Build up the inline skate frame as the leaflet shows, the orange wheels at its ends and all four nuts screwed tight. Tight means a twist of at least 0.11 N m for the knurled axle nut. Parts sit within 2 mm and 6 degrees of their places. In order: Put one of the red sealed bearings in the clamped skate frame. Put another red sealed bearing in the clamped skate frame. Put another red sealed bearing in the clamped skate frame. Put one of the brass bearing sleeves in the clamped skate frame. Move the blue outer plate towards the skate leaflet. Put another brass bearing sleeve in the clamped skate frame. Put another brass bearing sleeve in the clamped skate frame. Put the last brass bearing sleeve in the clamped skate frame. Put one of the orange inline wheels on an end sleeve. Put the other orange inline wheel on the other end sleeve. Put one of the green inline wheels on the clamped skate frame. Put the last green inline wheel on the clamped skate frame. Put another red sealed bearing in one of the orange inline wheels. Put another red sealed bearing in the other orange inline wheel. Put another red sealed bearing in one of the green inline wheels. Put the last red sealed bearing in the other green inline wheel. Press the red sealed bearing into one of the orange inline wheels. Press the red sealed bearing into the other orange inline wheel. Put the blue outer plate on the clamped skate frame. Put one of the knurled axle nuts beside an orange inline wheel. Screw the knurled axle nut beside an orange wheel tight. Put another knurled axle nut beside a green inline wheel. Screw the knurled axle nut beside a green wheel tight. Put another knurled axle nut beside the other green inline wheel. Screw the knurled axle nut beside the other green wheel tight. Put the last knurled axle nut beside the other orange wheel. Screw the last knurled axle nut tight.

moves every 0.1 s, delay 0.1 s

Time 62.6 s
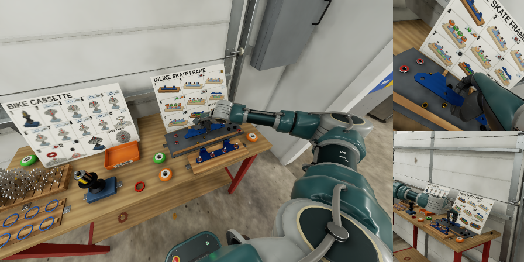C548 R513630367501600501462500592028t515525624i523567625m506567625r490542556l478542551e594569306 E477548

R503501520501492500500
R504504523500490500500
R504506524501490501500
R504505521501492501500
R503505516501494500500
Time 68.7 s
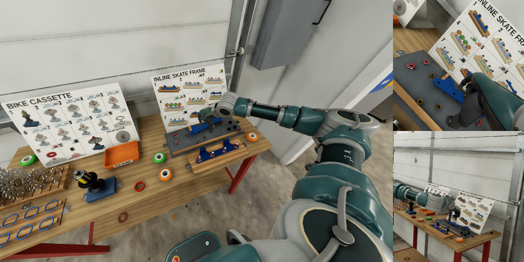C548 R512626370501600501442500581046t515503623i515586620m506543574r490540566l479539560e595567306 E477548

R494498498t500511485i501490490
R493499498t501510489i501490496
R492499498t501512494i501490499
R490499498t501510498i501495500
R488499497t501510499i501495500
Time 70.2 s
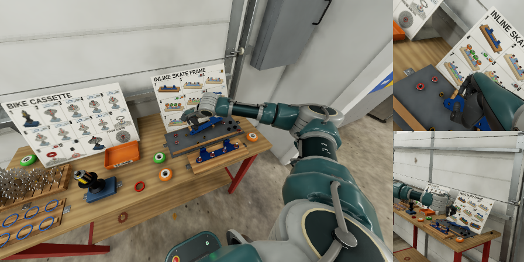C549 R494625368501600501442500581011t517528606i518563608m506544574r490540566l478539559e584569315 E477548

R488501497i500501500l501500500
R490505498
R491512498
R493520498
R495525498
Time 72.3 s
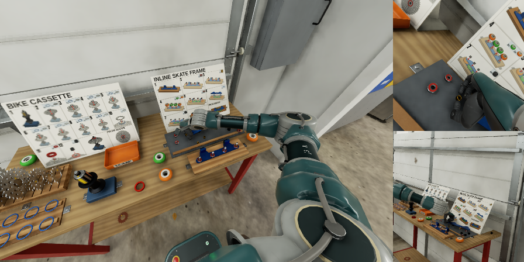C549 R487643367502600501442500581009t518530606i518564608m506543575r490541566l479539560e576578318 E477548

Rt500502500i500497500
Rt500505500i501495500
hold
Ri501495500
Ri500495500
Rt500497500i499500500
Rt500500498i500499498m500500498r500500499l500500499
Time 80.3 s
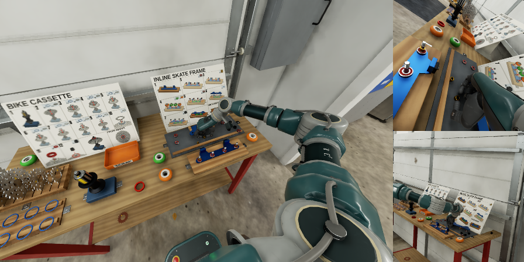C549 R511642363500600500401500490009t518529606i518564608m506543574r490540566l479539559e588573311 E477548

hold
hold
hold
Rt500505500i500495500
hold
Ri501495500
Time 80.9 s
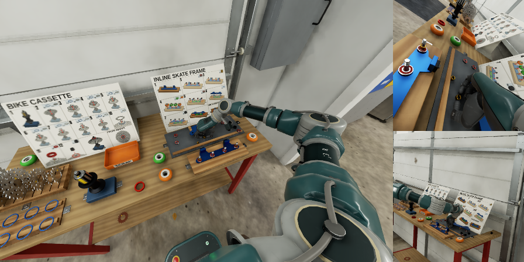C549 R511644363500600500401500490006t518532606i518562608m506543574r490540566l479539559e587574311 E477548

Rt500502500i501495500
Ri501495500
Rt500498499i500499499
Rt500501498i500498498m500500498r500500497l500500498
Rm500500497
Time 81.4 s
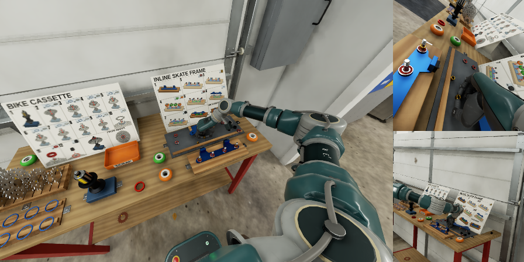C549 R511643363500600500401500490003t517533606i519558608m506543574r490540566l479539559e587574311 E477548

Rt501504499i501497499m500500497r500500497l501500497
Ri501496499m500500497r500500497
R500496498m500500497l501500498
R500492498t500504499m500500497r500500497l500500498
R502483496i500496498m500500497l500500498
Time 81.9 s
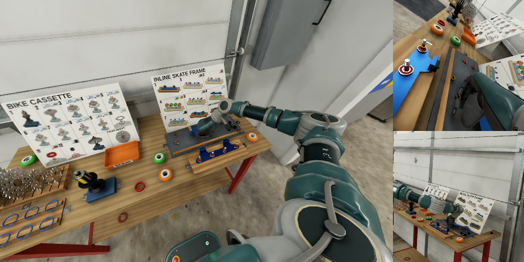C549 R511643363500600500401500490001t518534606i519557608m507543569r491540561l479539555e588573311 E477548

R507473491500502500500m500500497r500501497l500501498e512484494
R514466483500504500500e522480485
R524467474500505500500
R531476467500506500500m500501499r499501499l500501499
R536486462500508500500
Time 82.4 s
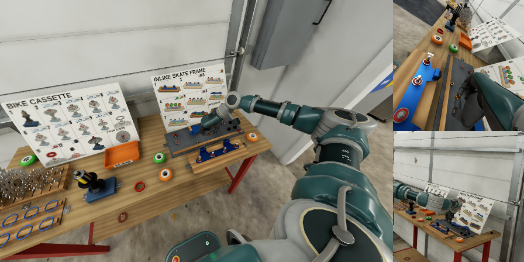C549 R519629355500600501400500495001t518534606i518557608m507543565r491541558l479540553e601564300 E477548

R534495463499508499500
R529502469499506499500
R520506478500504500500
R511508487
R504506493499501500500
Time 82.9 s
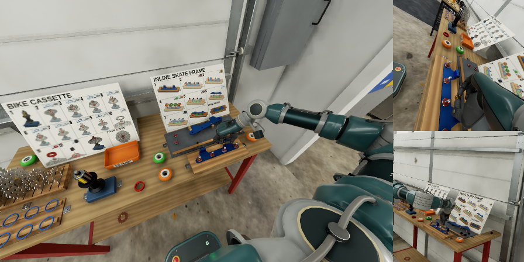C548 R533628340501600501400501507001t518534606i518557608m507544565r490542558l479541552e611559285 E477548

R501503497
hold
hold
hold
R499500499
R498501499501500500500
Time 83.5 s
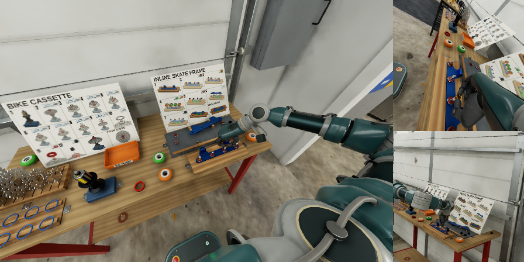C548 R534629339501600500400501507001t518534606i518557608m507544565r490542558l479541552e612559284 E477548

R499503499
R499504498
R499505499
R499506499
R500507499
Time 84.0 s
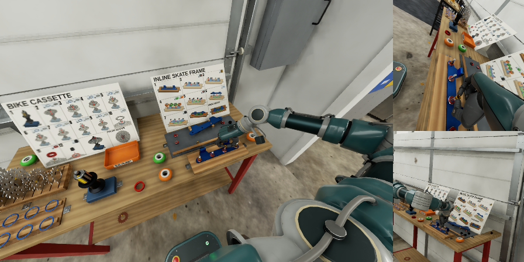C548 R534632339501600500400501507001t518534606i518557608m507544565r490542558l479541552e611559285 E477548

R499509498
R499510498
R499509498
R499506499
R499504499
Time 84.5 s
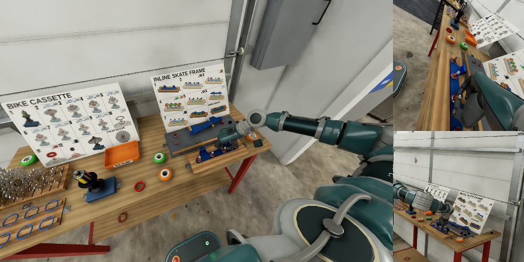C548 R534637339501600500400501507001t517534606i518557608m507544565r490542558l479541552e611560286 E477548

hold
Rt501502499i500498499
Rm500500502r500500501l500500501
Rr500500502l500499502
Rr500500501l500499501
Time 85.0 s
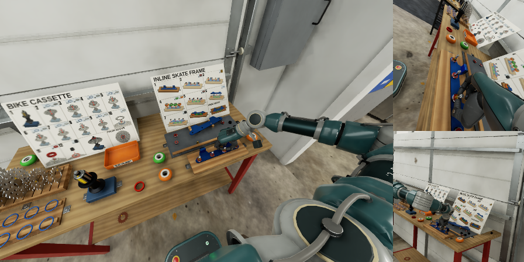C548 R534637339501600500400501507002t518534606i518557608m507544566r490542558l478541553e611560286 E477548

Rt500501500i500499500m500500499r500500499l500500499
Rt500499500i500501500
Rt500498500
Rt500498500i500502500
Rt500497500i500503500
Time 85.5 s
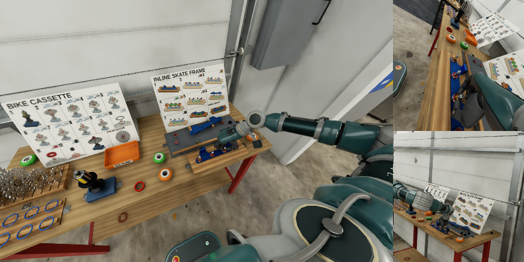C548 R534637339501600500400501507004t518532607i518558608m507544565r490541558l478541552e611560286 E477548

Rt500496500i499506500m500500501r500500501l501500501
Rt500498500m500499505r500498503l500500503
Rm500500506r500497503
Rm500500506r500499505l500500503
Rm500500504r500501504
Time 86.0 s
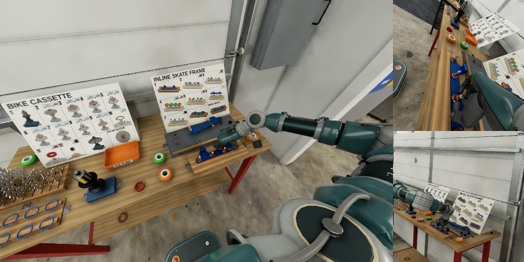C548 R534637339501600500400501507010t518529607i517564608m507544570r490539561l478541555e611560286 E477548

R500495498r500501503l500500502
R500489498r500500502
R499480499m500500501r500500502l500500501
R496475500500499500500
R490479503500497500500l501498502
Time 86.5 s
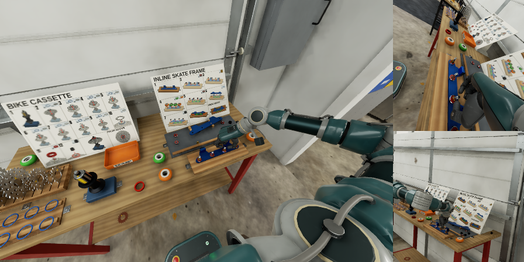C548 R534632339501600500400501507010t518529607i517565608m507543574r490540566l478541558e611559285 E477548

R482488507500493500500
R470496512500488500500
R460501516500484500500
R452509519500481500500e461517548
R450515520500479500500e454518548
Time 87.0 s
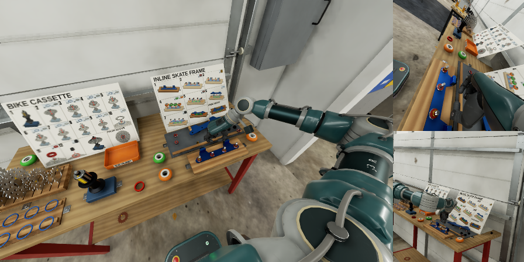C548 R517629346500600500401500484010t518529607i517565608m507543574r490540566l479539560e600566301 E477548

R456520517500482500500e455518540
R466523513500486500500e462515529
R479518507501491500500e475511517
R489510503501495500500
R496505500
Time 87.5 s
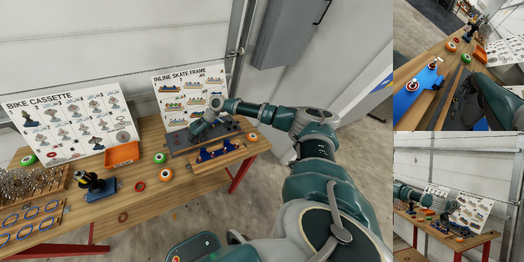C549 R503639353501600500408501462010t518529607i517565608m507543574r490540566l479539560e583572315 E477548

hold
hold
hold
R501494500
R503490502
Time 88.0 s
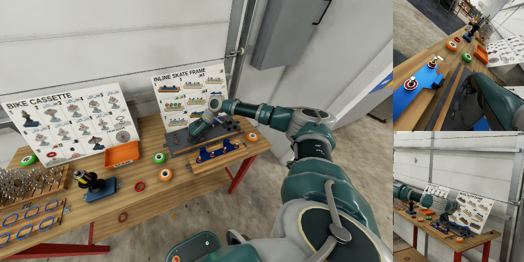C549 R502639353501600500408501461010t518529607i517565608m507543574r490540566l479539560e583572315 E477548

R508491510500501500500
R514495518500502500500
R519499524
R520503524500502500500
R515507518
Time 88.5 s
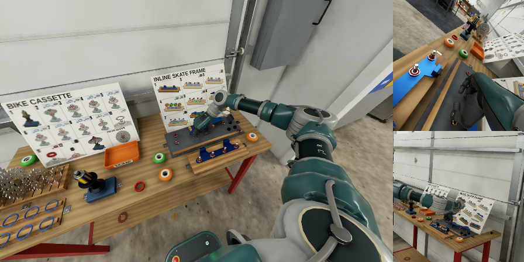C549 R509636362500600500407500463010t518529607i517565608m507543574r490540566l479539560e583572315 E477548

R508507509
R502505502
R500501500
hold
hold
R500496499501500500500
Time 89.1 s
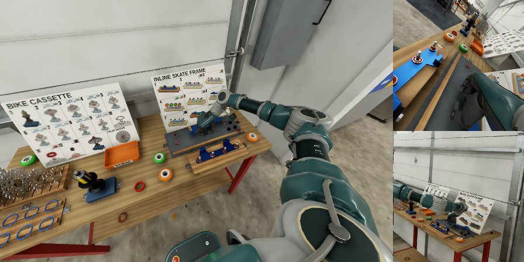C549 R512639366501600500407500464010t518529607i517565608m507543574r490540566l479539560e581573316 E477548

R500494500
R503495504
R506499507
R505503506
R503504503
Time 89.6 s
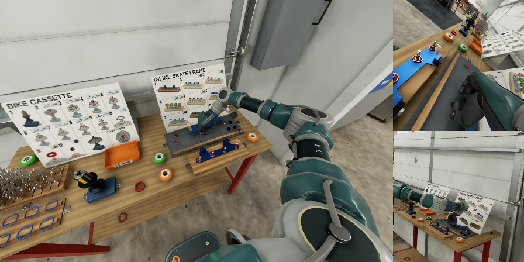C549 R514638368500600500407501464010t518529607i517565608m507543574r490540566l479539560e581573316 E477548

R501503501
hold
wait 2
R500499499
R501500500
R501503500
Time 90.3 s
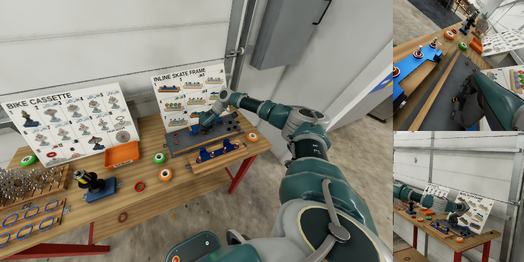C549 R515639369500600500407501464010t518529607i517565608m507543574r490540566l479539560e580574316 E477548

R501505500
R500506500
R500507499
R499506498e497500502
R499504498
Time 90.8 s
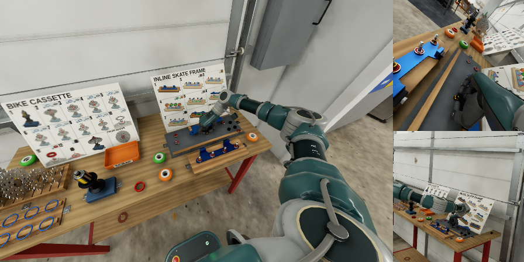C549 R515642370501600500407501464010t518529607i517565608m507543574r490540566l479539560e580575316 E477548

hold
hold
hold
Rt500505500i501494500
hold
Ri501494500
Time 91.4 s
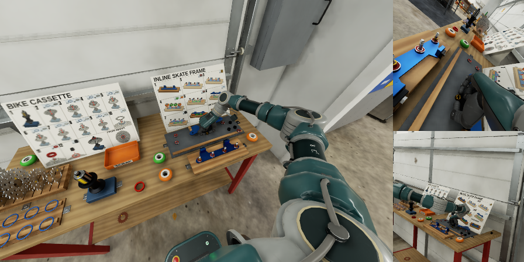C549 R515643370500600500407501464006t518531607i518561608m507543574r490540566l479539560e579575317 E477548

Rt500502500i501494500
Ri500499500
Rt500499498i500498498r500500499
Rt500501498i500497497m500500497r500500497l501500498
hold
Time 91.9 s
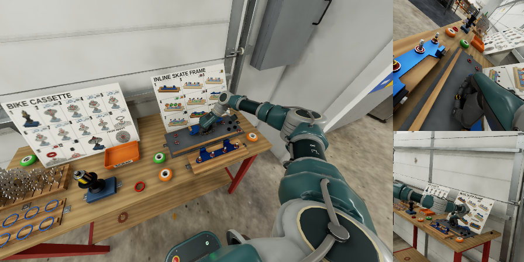C549 R515643370500600500407501464002t518533607i518558608m507543574r490540566l479539560e579575317 E477548

Rt500504499i500496499m500500497r500500497l501500497
Rm500500497r500500497
R500496499m500500497r500500497l500500497
R500491498i501496498m500500497r500500497
R500482494m500500497l500501498
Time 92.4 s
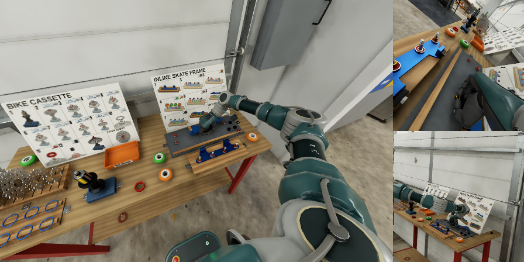C549 R515642370500600500407501464001t518534606i518557608m507544569r490540561l479539555e580574316 E477548

R500471486
R502465474m500501498r500501498l500501499
R504467460500499500500
R506476449
R506487442499499500500m500500499r499502499l500501499e532486473
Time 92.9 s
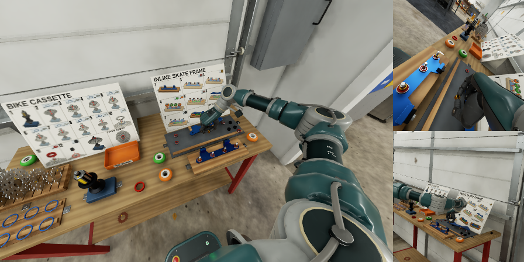C549 R516628357500600501407501464001t518534606i519557608m507545565r490540558l479540553e593568308 E477548

R505497444499498500500
R504503453
R503507466
R501508479
R500507490
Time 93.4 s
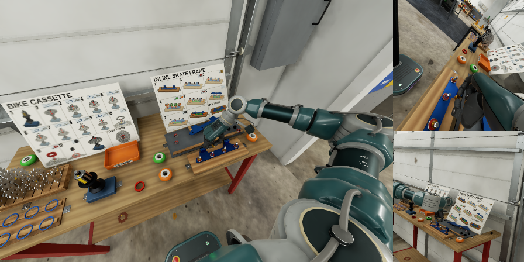C548 R519628334500600501407501462001t518534606i519557608m507544564r490542557l478541552e602564299 E477548

R500503496
hold
hold
hold
R498500499
R498502499
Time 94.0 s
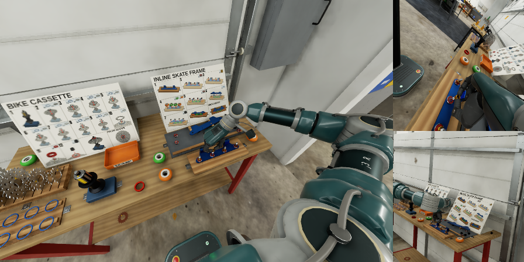C548 R519629333500600500407500462001t518534606i519557608m507544564r490542557l478541552e603564298 E477548

R498503499
R499504499
R499504499
R500506498
R500508498
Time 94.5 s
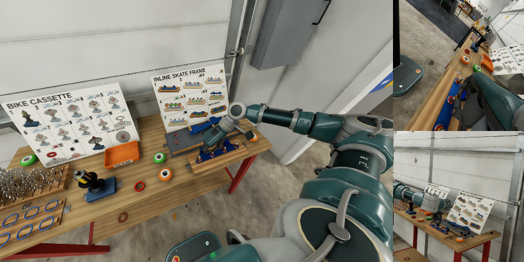C548 R518631333500600500407500462001t518534606i519557608m507544564r490542557l478541552e602565299 E477548

R500509499
R499509499
R499509499
R500507499
R500505499
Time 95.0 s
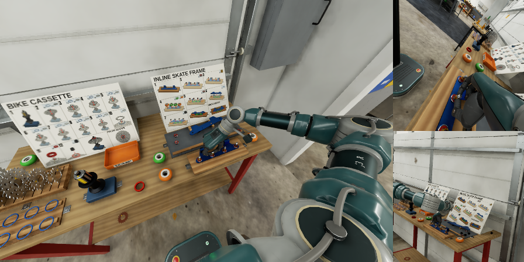C548 R518636333500600500407500462001t518534606i519557608m507544564r490542557l478541552e602566299 E477548

hold
hold
hold
Rt500501500i500498499
Rt499500500i500499500
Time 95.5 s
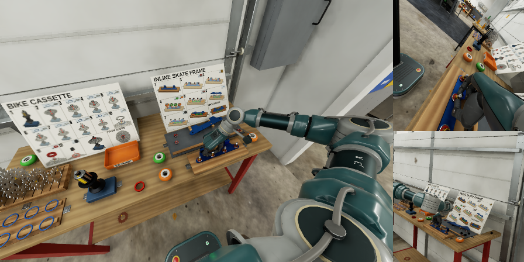C548 R519637333500600500408500462001t518534606i519557608m507544564r490542557l478541552e601567299 E477548

Rt500499500i500501500
R499499499t500498500i500502500
Rt500497500i500502500
Rt500497500i500503500
Rt500496500i499506500m500499504r500499502l500499502
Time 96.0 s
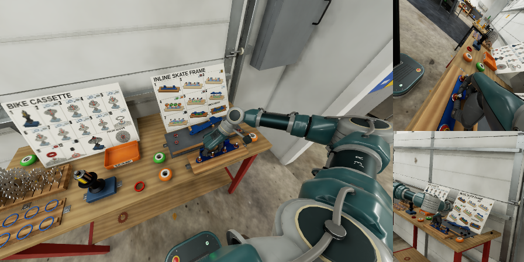C548 R518637333500600500407500462006t517531606i518560609m507544564r490542557l478541552e601567299 E477548

Rt500499500i499505499m500500506r501497504l501498503
Rm499500506r500499506l500499502
Rm499500505l500500502
R499498498m500500504r500501503l500500502
R499494498m500500502r500500502
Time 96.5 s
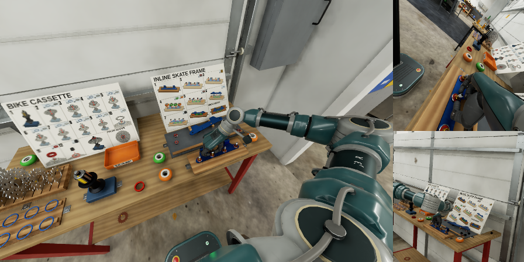C548 R518637333500600500408500462010t518529606i518565608m506544572r490541563l478540556e601567299 E477548

R500487499m500500501r500500502l501500502
R500480499m500500501
R500475499r500500501l500500502
R499473499
R499476499
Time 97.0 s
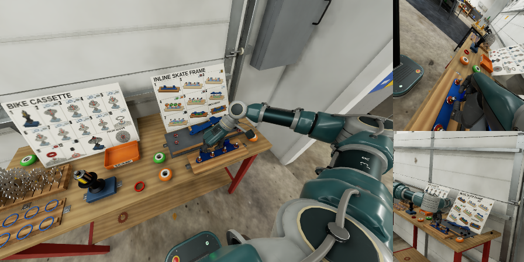C548 R518627333500600500407500462010t518530606i517565608m506544574r490541566l478539559e603564298 E477548

R499483499
R500491498
hold
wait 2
Rt500499501i500501502
Rt500493509i498509511
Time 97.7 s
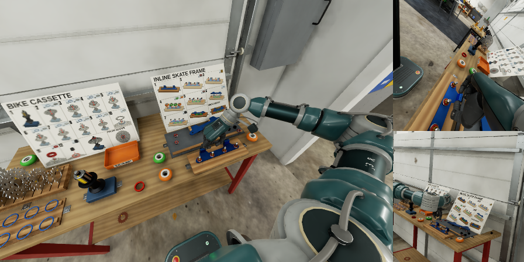C548 R518622333500600500407500462010t518530606i517565608m506544574r490540566l478539559e603563298 E477548

Rt501478517i497524517
Rt500469516i498532513
Rt498469507i500525504
R499499499i501515499
Rt498490498
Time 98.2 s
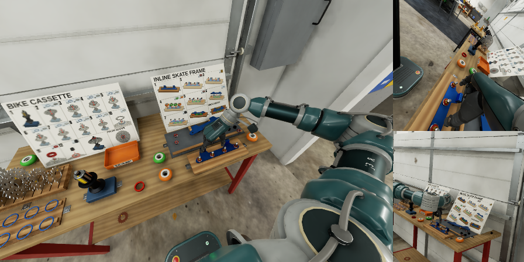C548 R518622333500600500407500462066t516492624i515602625m506544574r490540566l478539559e603563298 E477548

hold
hold
Ri500501500
hold
hold
R499496498t500507502i500498501
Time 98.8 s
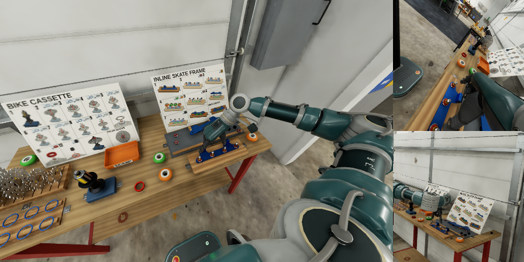C548 R518622333500600500407500462072t515488623i515606624m506544574r490540566l478539559e603563298 E477548

R497491498t500512502i500492502
R490489495t500515501i500489502
R482491491i500488501
R471495486t500499500i500497500l501500500
R462498482t500505500i500492500m500500497r500500498l501500499e484501518
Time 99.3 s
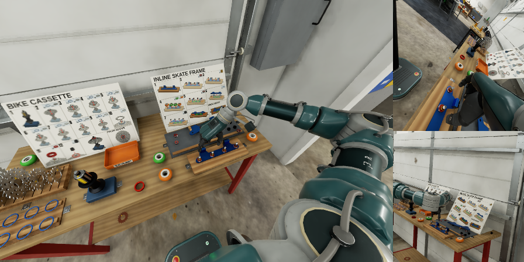C548 R511618330500600500407500462050t516502625i515592626m506544574r490540566l478540559e600564301 E477548

R454499478t500502500i500498500m500499500r500499500l501500501
R449500476501501500500t500501500i500499500m500500501l500500501
R447504474t500506500i500495500m500500499r500500498l500500499
R447509474500501500500t499500500i500499500m500501500r500501500l500499500
R450516476t500504500i500496500m500500499r500501499l500500499
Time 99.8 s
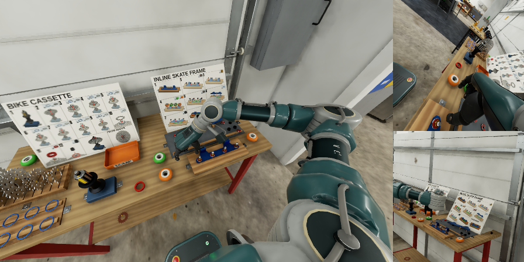C548 R486620318501600500407501463043t515507625i515586626m506544573r490540564l479539559e585567315 E477548

R453522477500501501500t500497499i500503499m500500501r500500502l500500501e462513521
R461524481m500500501r500500501
R471522485
R482517491
R491510494500501500500
